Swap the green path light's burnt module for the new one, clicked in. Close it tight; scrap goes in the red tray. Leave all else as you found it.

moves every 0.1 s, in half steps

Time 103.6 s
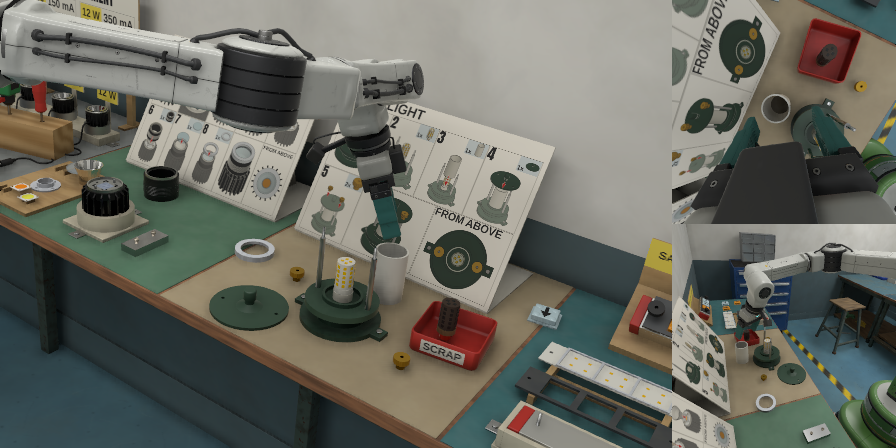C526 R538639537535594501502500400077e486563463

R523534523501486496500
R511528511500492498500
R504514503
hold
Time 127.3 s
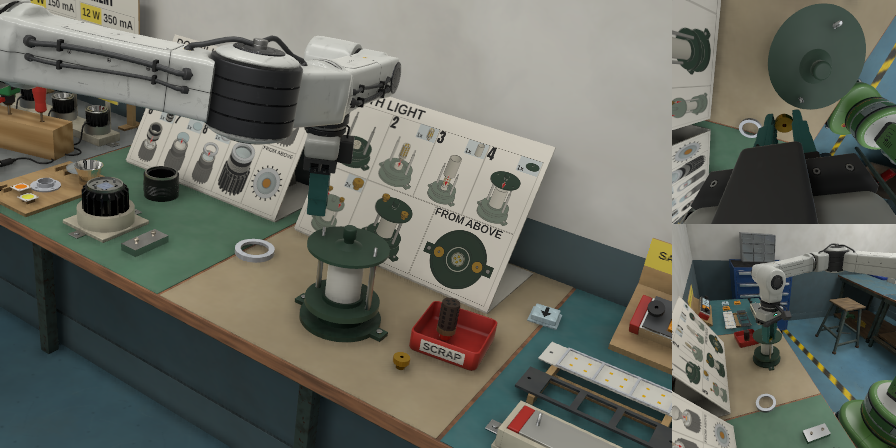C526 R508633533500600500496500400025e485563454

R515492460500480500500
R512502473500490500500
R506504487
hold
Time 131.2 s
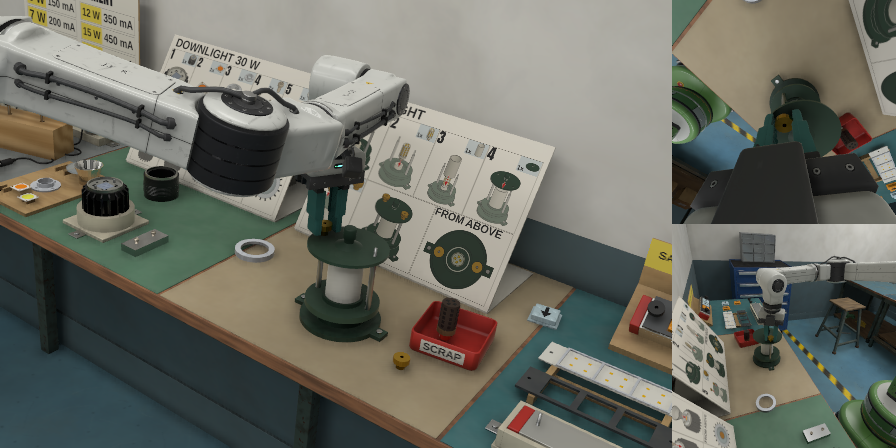C526 R510639527500600500592500539025e482576449

R500502500500614500500
R500502500500606500500
R500502500500568500500
R500502500500526500500
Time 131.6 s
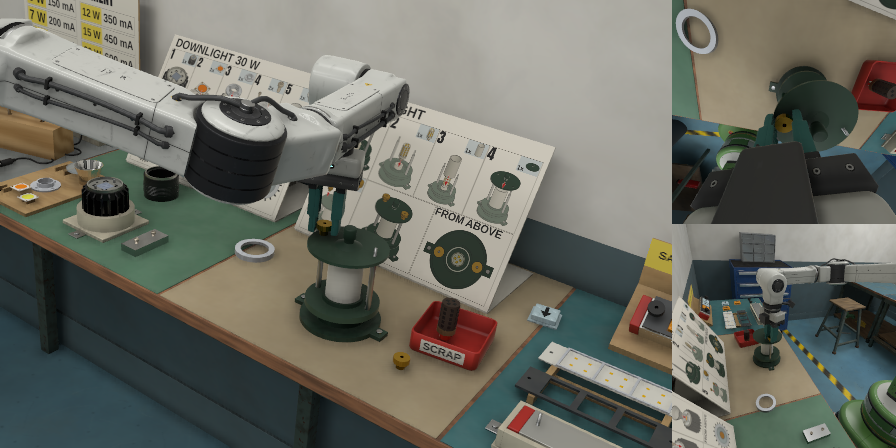C526 R510639527500600500598500480025e482578449

hold
hold
R500502500500500500510
hold
hold
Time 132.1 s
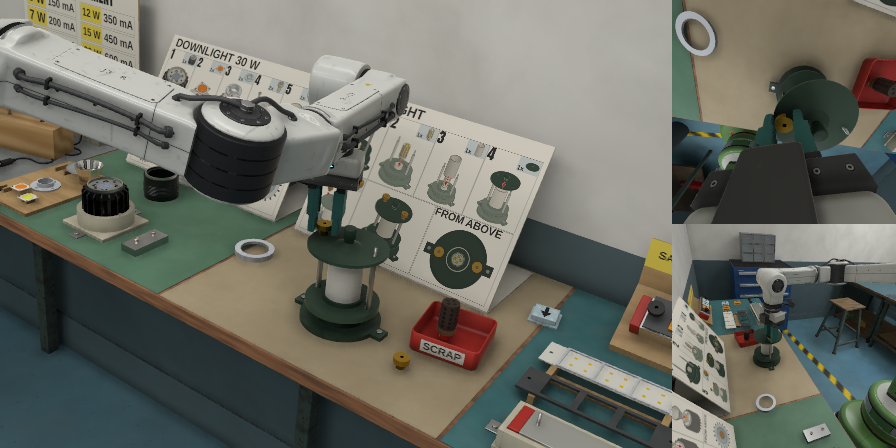C526 R510639527500600500598500480031e482578449

hold
R500500500500494500500
R500500500500458500500
R500498500500418500500
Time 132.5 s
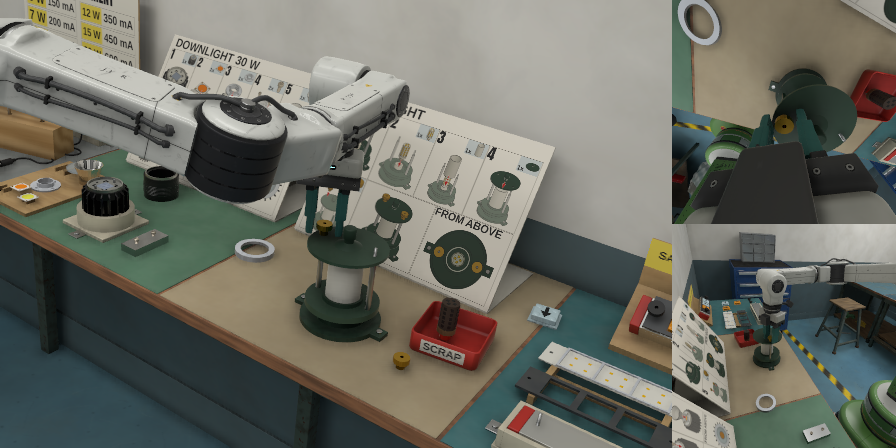C526 R510639527500600500600500500035e482578449

R498498500500398500500
R498498500500394500500
R500500500500394500500
R500498500500394500500e500494498
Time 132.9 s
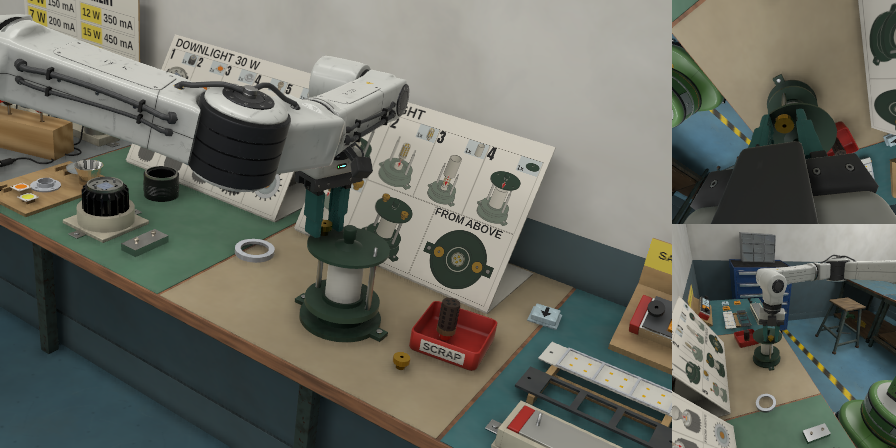C526 R510639527500600500571500570035e482574449

R500498500502394500500
R500500500500394500500
R500500498500394500500
R498500500500394500500
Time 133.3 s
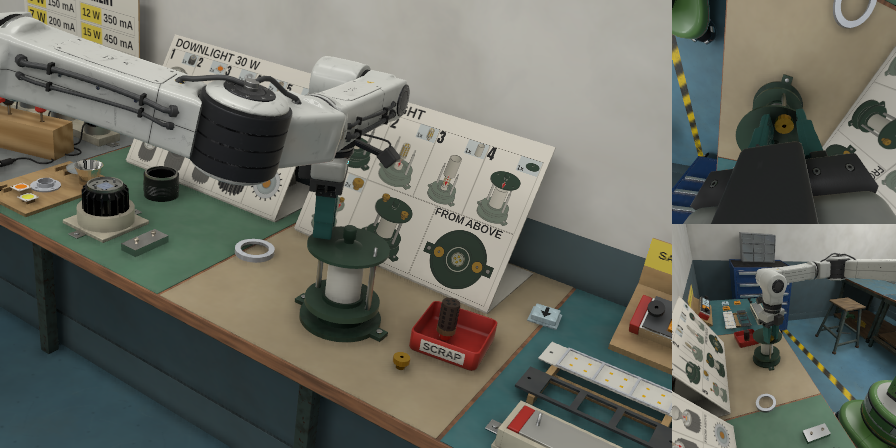C526 R510639527500600500501500600035e483573449

R500498500500394500500
R500498500500394500500
R500500500500394500500
R500498500502394500500
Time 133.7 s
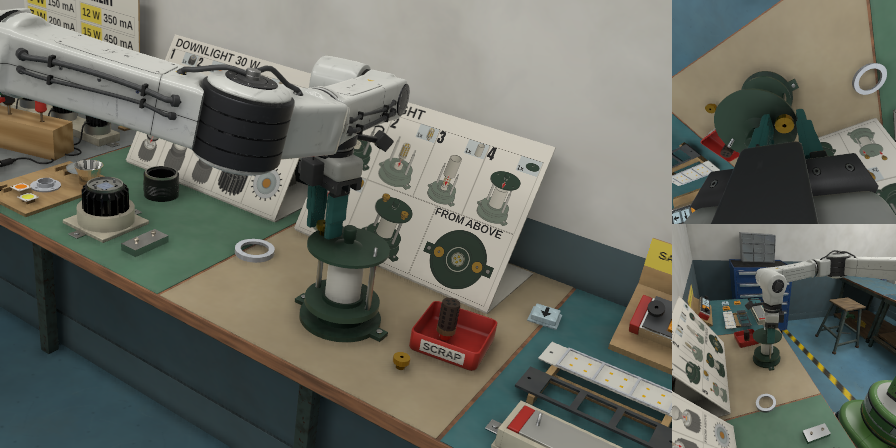C526 R510639527500600500431500572035e483570450

R500498500502394500500e500498498
R500500498500394500500
R498500500500394500500
R500498500500394500500
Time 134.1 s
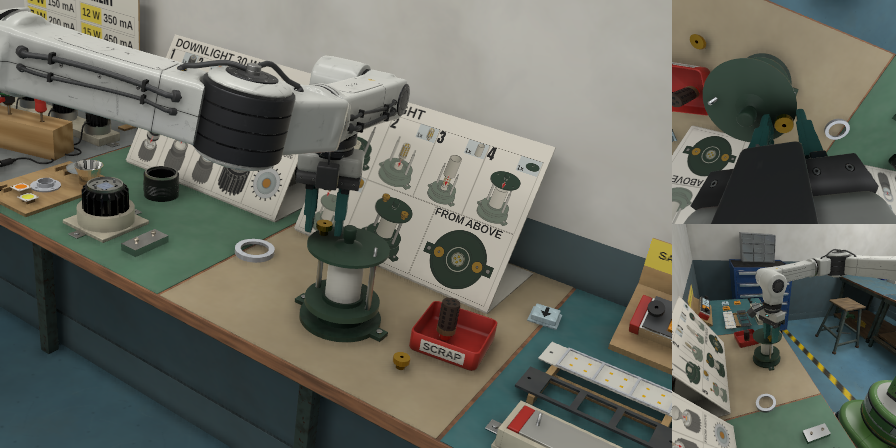C526 R510639527500600500400500502035e483569450

R500498500500394500500
R500498500500394500500
R500500500500394500500
R500500500500394500500
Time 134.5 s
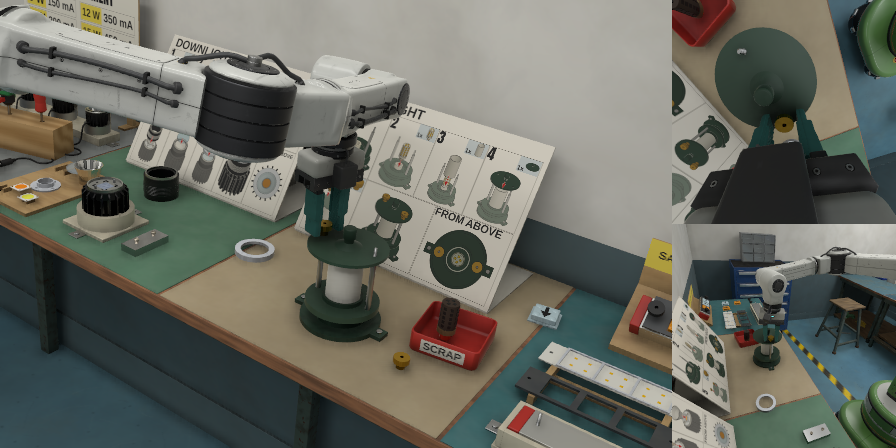C526 R510639527500600500427500431035e484567450

R500500500500394500500e500500500
R500498498500394500500
R500498498500394500500
R500498500500394500500
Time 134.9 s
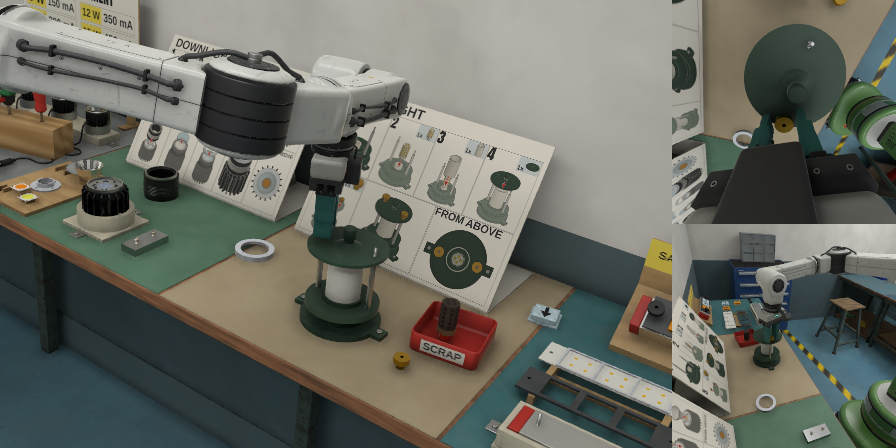C526 R510638527500600500497500400035e484566450

R498500500500394500500
R500500500500394500500
R500498500500394500500
R500498500500402500500
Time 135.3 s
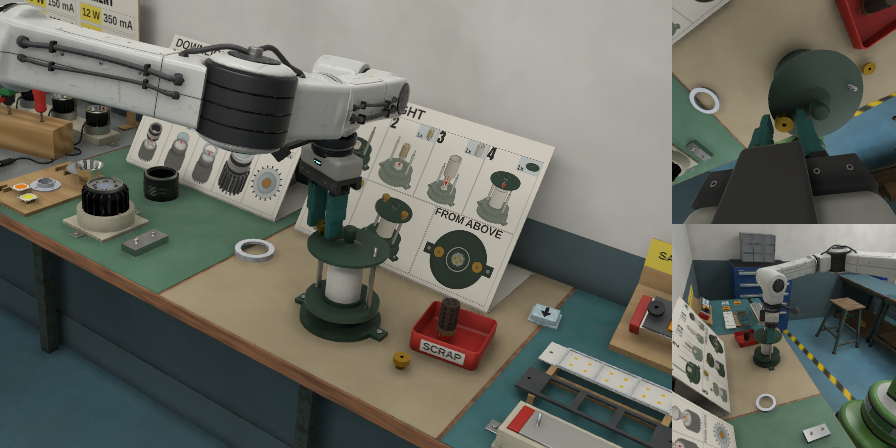C526 R510638527500600500568500426035e484564450

R500500500500438500500e500506502
R500500500500476500500
hold
R500498500500500500465
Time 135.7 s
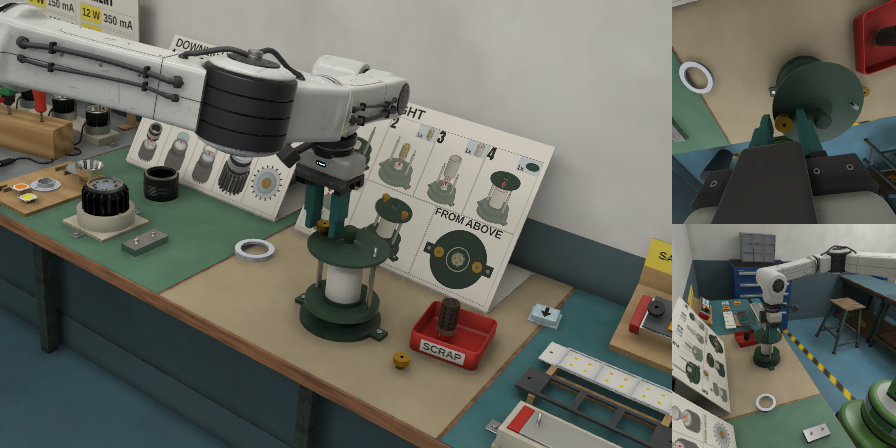C526 R510639527500600500580500440035e484565450

hold
hold
hold
R498500498
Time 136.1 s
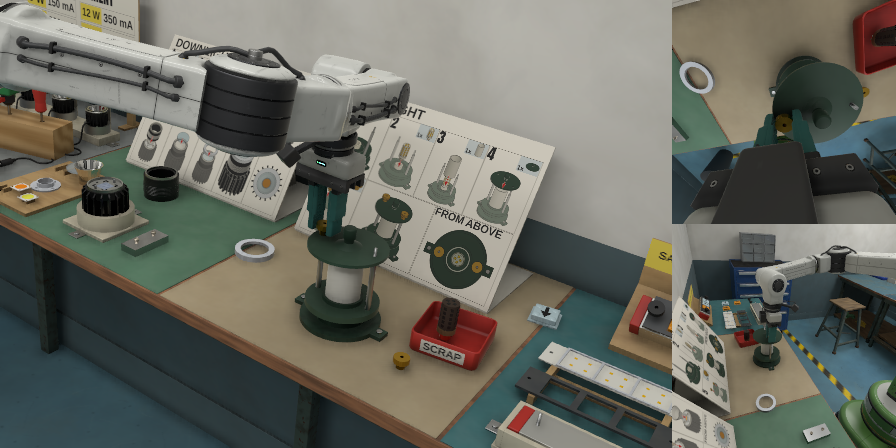C526 R510638527500600500580500440025e484565450

hold
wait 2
R498500498498544500500
R498500498498586500500
R498500498500606500500
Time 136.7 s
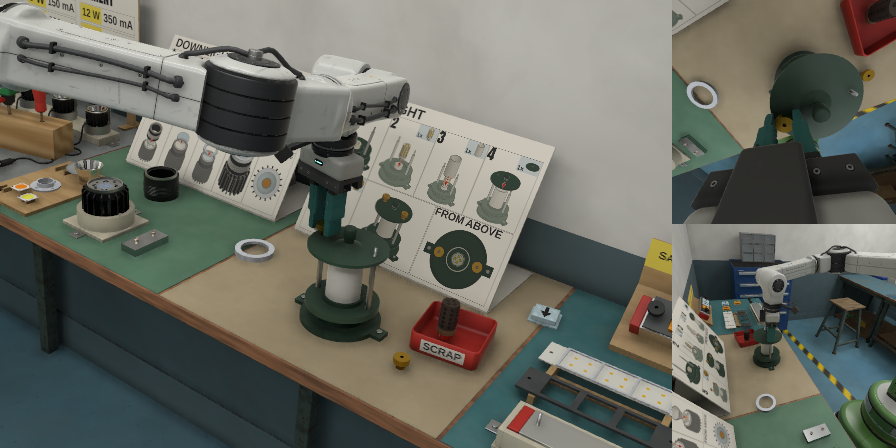C526 R510638527500600500559500419025e484565450

R498500498500608500500
R498500500500608500500
R498500500500606500500
R498500500500606500500
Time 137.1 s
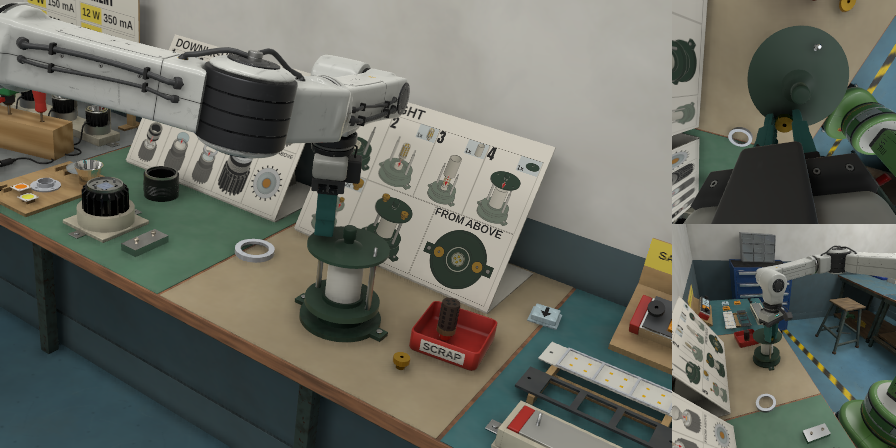C526 R510638527500600500485500401025e484565450

R498500500500606502500e498512498
R498500500500606502500
R498500500500608500500
R498500500500608500500
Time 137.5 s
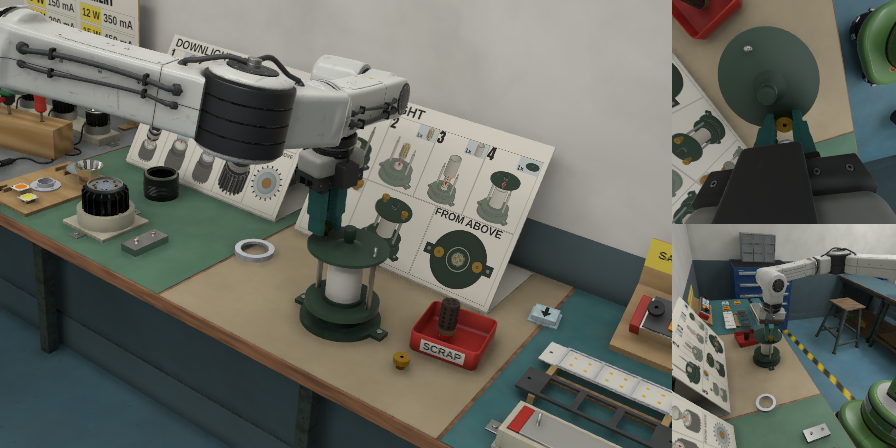C526 R510638527500600500420500441025e484567450

R498500500500606500500
R500500500500606500500
R500500500500606500500e498514500
R500500500500606500500
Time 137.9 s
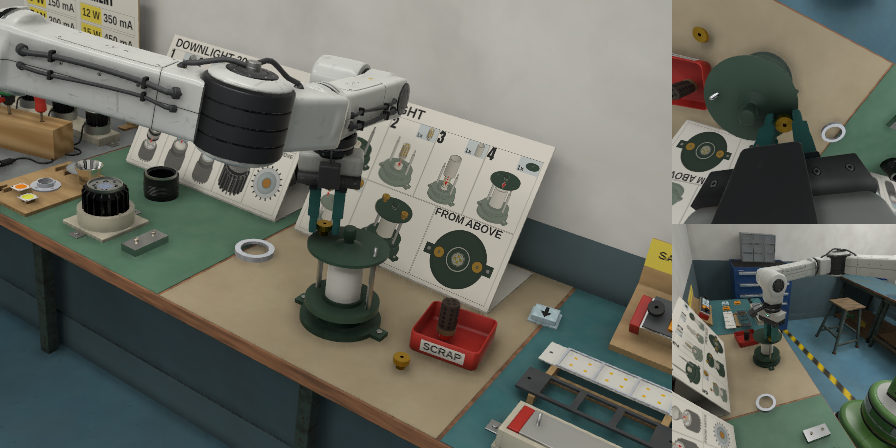C526 R510638527500600500401500514025e483569449

R500500500500606500500
R500500500500606500500
R500500500500606500500
R500500500500606500500
